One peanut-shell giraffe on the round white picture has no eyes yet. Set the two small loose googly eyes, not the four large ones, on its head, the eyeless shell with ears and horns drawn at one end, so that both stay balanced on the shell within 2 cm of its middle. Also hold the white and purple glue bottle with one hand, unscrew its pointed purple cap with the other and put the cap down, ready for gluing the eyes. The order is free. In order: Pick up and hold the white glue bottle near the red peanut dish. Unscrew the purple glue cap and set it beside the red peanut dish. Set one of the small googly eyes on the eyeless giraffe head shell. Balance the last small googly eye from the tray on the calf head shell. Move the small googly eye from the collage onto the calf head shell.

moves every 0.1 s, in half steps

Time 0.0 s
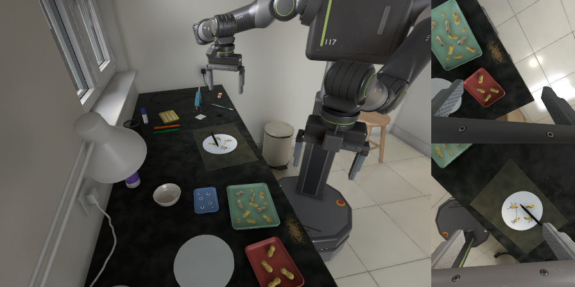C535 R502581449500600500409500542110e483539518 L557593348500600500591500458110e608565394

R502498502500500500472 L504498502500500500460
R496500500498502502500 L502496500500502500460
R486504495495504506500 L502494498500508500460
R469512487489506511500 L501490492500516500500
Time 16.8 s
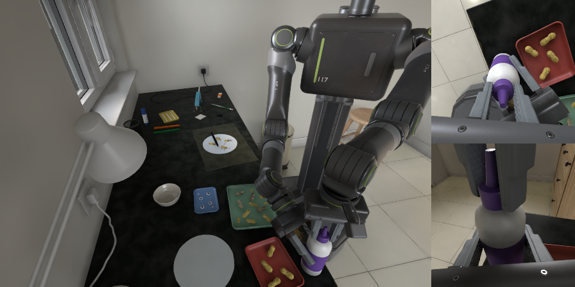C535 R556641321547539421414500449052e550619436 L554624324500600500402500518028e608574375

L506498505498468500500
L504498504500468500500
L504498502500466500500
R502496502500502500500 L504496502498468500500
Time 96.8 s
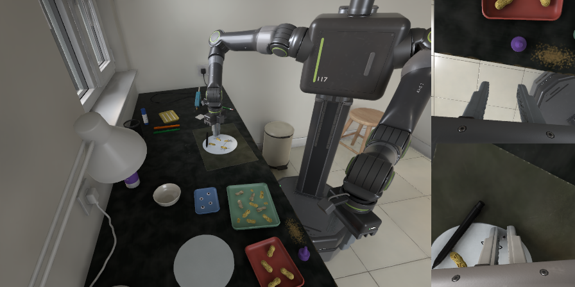C535 R489658492500600500571500571011e499556548 L568636330494600496474502597039e619600384

R502500502
hold
R502498500
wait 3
R504498500500500500497
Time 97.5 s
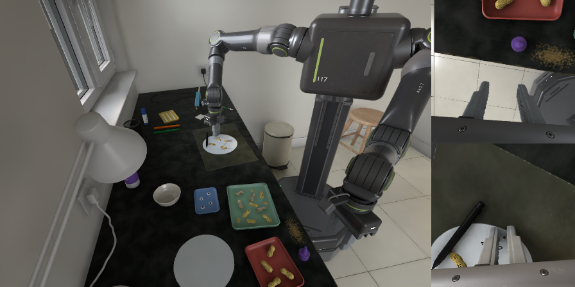C535 R489658492500600500571500571011e499557548 L568636330494600496474502596039e619600384

hold
R502498502
hold
R502496502500500500497
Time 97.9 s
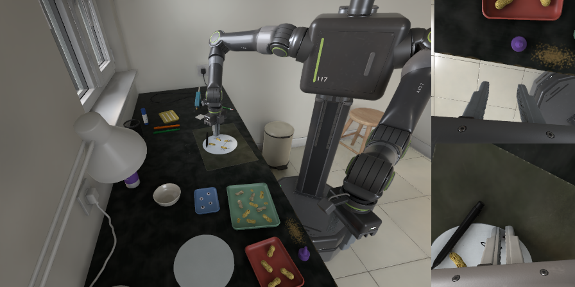C535 R489658492500600500571500571006e499557548 L568636330494600496474502596039e619600384

hold
R502498500
hold
hold
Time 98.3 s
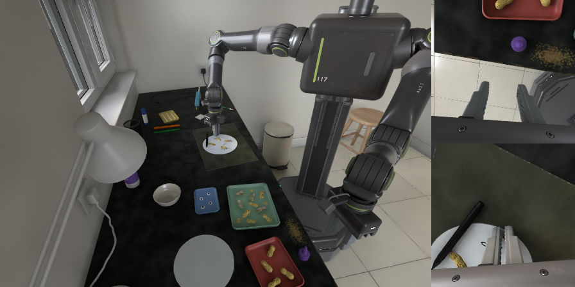C535 R489658492500600500571500571005e499557548 L568636330494600496474502596039e619600384

R502486502
R502476500500500502500
R501478494497500506500
R501484486491500509500
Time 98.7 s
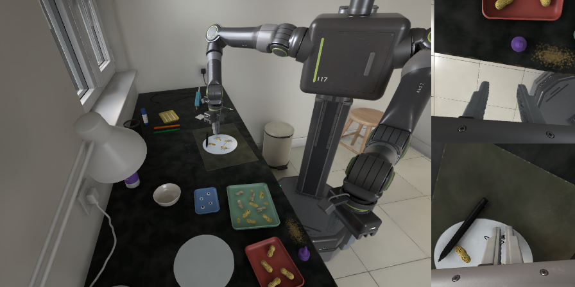C535 R489654491498600498571503571005e496549545 L568636329494600496474502597039e619600384

R504488478485498515500
R505494472482498518500
R504498476485498515500
R504500482489498511500
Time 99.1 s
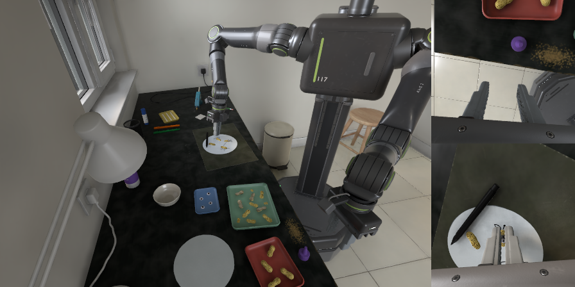C535 R489654486487598487568519571005e498550547 L568636330494600496474502596039e619600384

R503506490
R505510494
hold
hold
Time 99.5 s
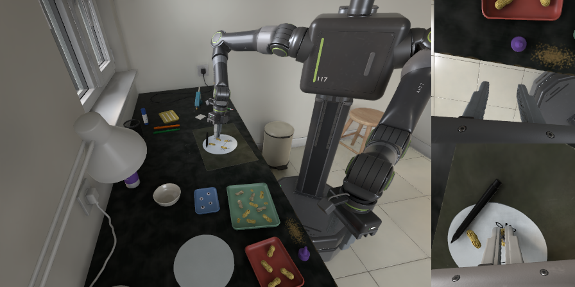C535 R490655484485598485568521571005e502557551 L568636330494600496474502597039e619600384

hold
R502500502
R502502502
R502502500
hold
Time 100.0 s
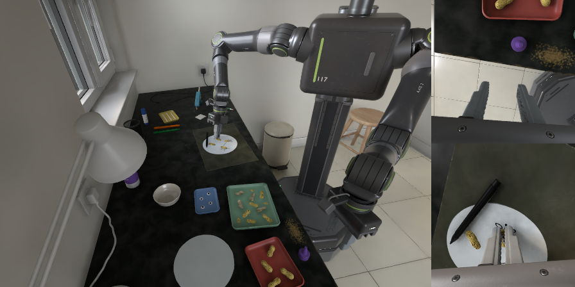C535 R490656484485598485568521571005e502559551 L568636330494600496474502596039e619600384

hold
R502498502
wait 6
R502498500
hold
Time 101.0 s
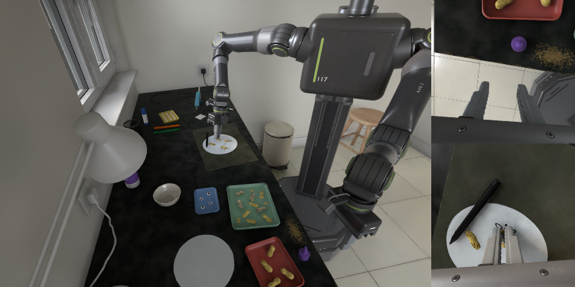C535 R490656484485598485568521571005e502559551 L568636330494600496474502596039e619600384

hold
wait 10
R504500500500500500510
R504500500500500500506
R502498502
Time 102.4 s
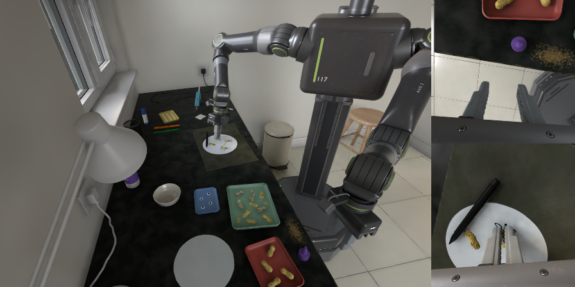C535 R490656484485598485568521570005e503560552 L568636330494600496474502597039e619600384

hold
hold
hold
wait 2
R502492500
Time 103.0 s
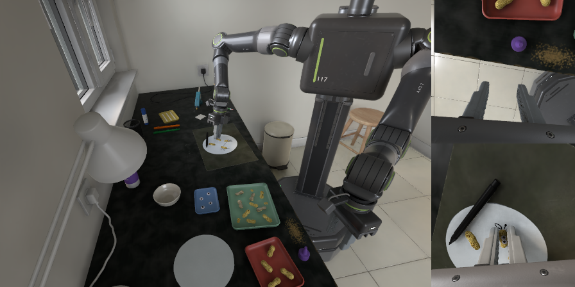C535 R490656484485598485568521570011e503559551 L568636330494600496474502596039e619600384

R504484502500500500529
R504476504500500502500
R504470504502502504500
R502464502507502509500
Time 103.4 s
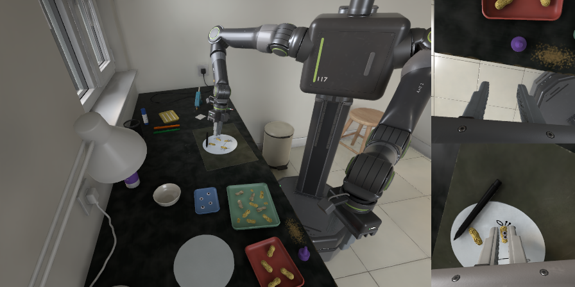C535 R490652485484598486568521570011e498550547 L568636330494600496474502597039e619600384

R500460502513502511500
R498460504515502515500
R495460506515502515500
R498468504513502511500
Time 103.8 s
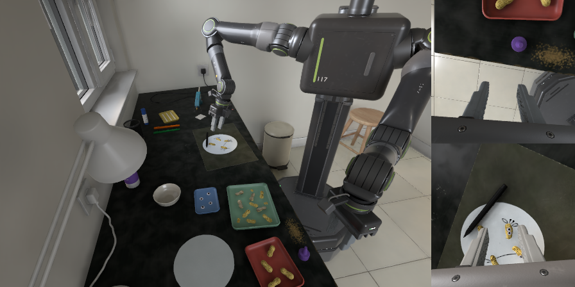C535 R489644485474596496567521571040e491540539 L568636330494600496474502596039e619600384

R500478504509500507500
R500488504504500504500
hold
hold
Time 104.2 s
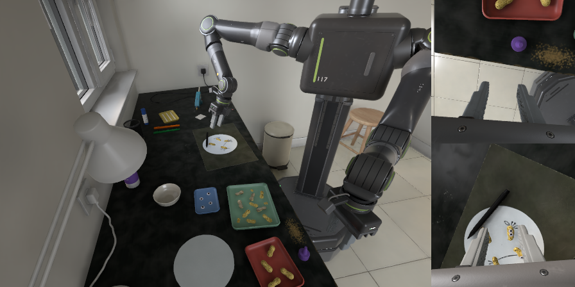C535 R489641486470595501566520572040e490539537 L568636330494600496474502597039e619600384

hold
hold
hold
hold
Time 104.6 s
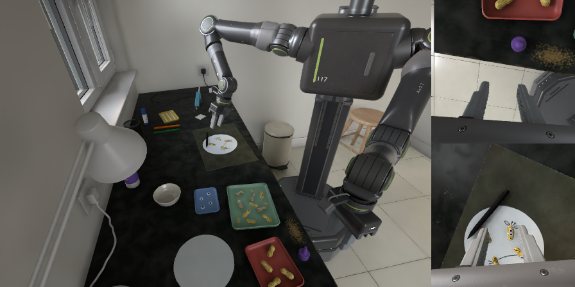C535 R489641485470595501566520572040e490539537 L568636330494600496474502597039e619600384

hold
hold
hold
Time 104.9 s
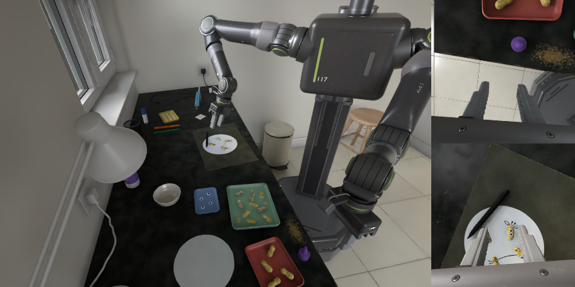C535 R489641485470595501566520572040e490539537 L568636330494600496474502597039e619600384

hold
hold
hold
hold
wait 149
done
